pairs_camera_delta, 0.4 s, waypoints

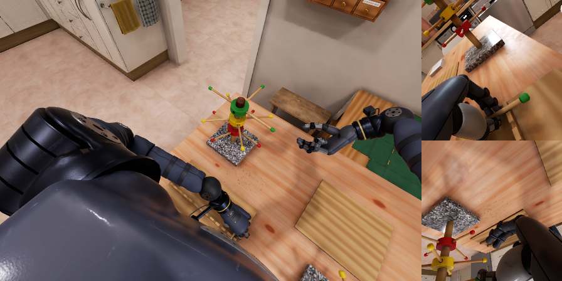R 314 -21 618, -92 -24 31, -3 83 56, 42, tips 15 18 125, 24 76 126, 7 75 125, -9 40 66, -21 39 59. L 92 325 658, 14 62 77, -74 -45 50, 3, tips 15 -38 124, 24 -56 126, 6 -56 125, -10 -40 63, -21 -40 57. Base. Head 38 59. Camera 762, 0 -51 -86

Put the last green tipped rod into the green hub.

R: position x=+0 y=+0 z=+0 thumb thumb_x=+0 thumb_y=-1 thumb_z=-1 index index_x=+0 index_y=+1 index_z=+0 ring ring_x=+0 ring_y=+0 ring_z=+0 little little_x=+0 little_y=+0 little_z=+0 | L: position x=-1 y=-11 z=-17 grip=-2 thumb thumb_x=+2 thumb_y=-12 thumb_z=-4 index index_x=-1 index_y=+7 index_z=-3 middle middle_x=+0 middle_y=+4 middle_z=-2 ring ring_x=+0 ring_y=-1 ring_z=-5 little little_x=+0 little_y=-1 little_z=-3 | base forward=+0 left=+0 turn_left=+0.0
